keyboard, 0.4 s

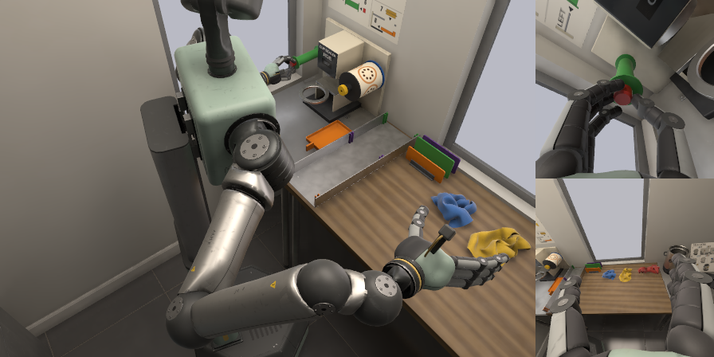R 302 644 414, 75 29 59, 62 3 -79, 126, tips 0 -75 145, 23 74 147, 0 74 147, -23 74 147. L 56 1104 1653, 75 4 66, 30 86 -40, 22, tips 0 18 145, 23 -10 145, 0 -22 147, -23 -10 145. Base. Camera 1317, -3 75 66, 100 4 0

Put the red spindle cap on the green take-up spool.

R> d1 L> d37 f1 w25 x15 thumb 0 1 1 index 0 -1 1 middle 0 -1 0
